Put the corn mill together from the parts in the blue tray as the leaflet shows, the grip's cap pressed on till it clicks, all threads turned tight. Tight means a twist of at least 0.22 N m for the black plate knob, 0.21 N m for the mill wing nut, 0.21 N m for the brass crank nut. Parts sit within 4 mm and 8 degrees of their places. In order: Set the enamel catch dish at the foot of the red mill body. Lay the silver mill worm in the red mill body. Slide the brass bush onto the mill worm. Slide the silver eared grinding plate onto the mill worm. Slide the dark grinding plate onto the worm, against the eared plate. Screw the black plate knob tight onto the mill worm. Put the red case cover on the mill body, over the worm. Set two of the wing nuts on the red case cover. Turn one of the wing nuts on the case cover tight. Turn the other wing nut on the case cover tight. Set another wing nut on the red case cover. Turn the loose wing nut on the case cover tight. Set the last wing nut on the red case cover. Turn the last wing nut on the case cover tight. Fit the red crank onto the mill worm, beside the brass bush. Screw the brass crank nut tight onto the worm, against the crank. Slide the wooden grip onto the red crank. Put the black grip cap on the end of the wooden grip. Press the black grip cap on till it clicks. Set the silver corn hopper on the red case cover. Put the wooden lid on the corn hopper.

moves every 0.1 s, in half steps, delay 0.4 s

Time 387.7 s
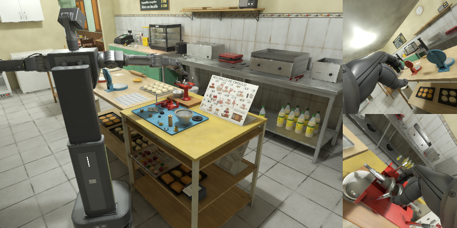C525 R524646728505600499576497565045t512511605i520568605m505568605r492534556l482533550e471584649 L249606718526575560490564424026t512480604i520442605m505441605r491466556l482467550e218575602

R500426498
R499440496
R499456496
hold
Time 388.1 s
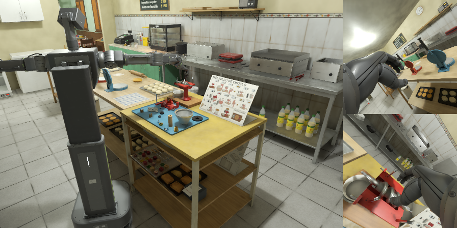C525 R524635728505600499576497565046t512509604i520568605m506568605r492534556l482533550e472580646 L249606717526575560490564424026t512480604i520442605m505441605r491466556l482467550e218575602

hold
hold
hold
R498498498
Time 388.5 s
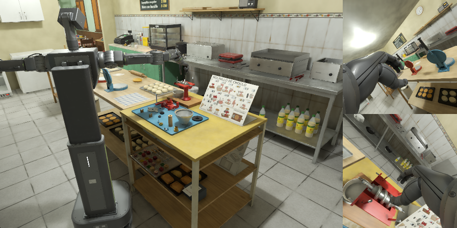C525 R524626728505600499576497565046t512510604i520568605m506568605r492534556l482533550e473577645 L249606717526575560490564424026t512480604i520442605m505441605r491466556l482467550e218575602

hold
R498498498
hold
R500500498
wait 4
Rt500499500i500502500m500498499
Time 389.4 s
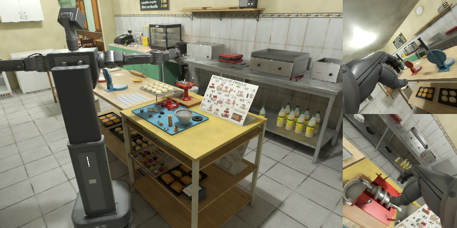C525 R524626728505600499576497565046t512510604i520568605m506568605r492534556l482533550e473577645 L249606717526575560490564424026t512480604i520442605m505441605r491466556l482467550e218575602

Rt500493501i498509501m499486493
Rt500486500i495514500m499474479
Rt500483499i495514499m500472466
Rt500486498i495511498m499483467
Ri496508498m500494482
Rm501499492
Rm501500496
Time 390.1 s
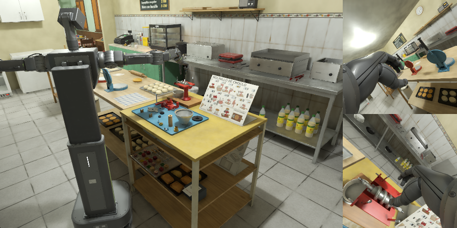C525 R524626728505600499576497565050t512503605i518577606m506553597r492534556l482533550e473577645 L249606717526575560490564424026t512480604i520442605m505441605r491466556l482467550e218575602

hold
B499499496
B497498486
B495497474
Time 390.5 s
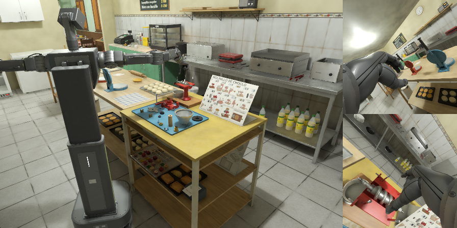C525 R524626728505600499576497565061t512490603i513589604m505537565r492534556l482533550e473577645 L249606717526575560490564424026t512480604i520442605m505441605r491466556l482467550e218575602

B493496464
B491495454
B490495444
B488494436
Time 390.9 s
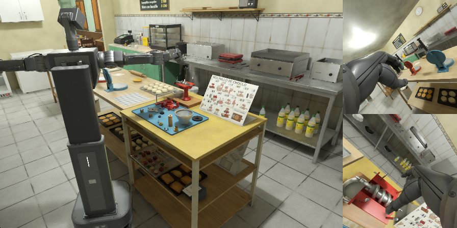C525 R526626725505600499577497564061t512489603i513589604m505537562r492534556l482533550e474577642 L251607719527575560489564424026t512480604i520442605m505441605r491466556l482467550e219575604

B486493431
B486492427
B486492424
R499498498 B485492422
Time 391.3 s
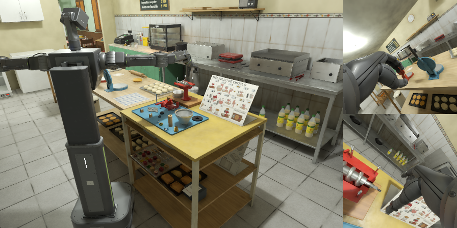C525 R548626690504600498586497551061t512489603i513589604m505537562r492534556l482533550e483577613 L275606729537575555477564427026t512480604i520442605m505441605r491466556l482467550e226575623

B485492423
B485492426
B486493431
B488494437
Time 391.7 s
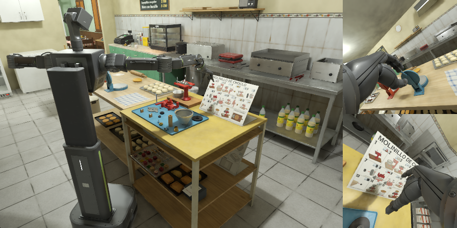C525 R568626638504600497595497530061t512489603i513589604m505537562r492534556l482533550e488577576 L311606736548575545461564434026t512480604i520442605m505441605r491466556l482467550e239575645

B490494444
B491495453
B493496463
B495497474
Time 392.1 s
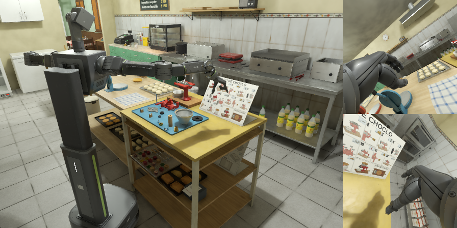C525 R576626589503600497599497511061t512489603i513589604m505537562r492534556l482533550e486577550 L343606736556575535449564443026t512480604i520442605m505441605r491466556l482467550e252575658

B497498486
B499499494
B501499492
B502497483
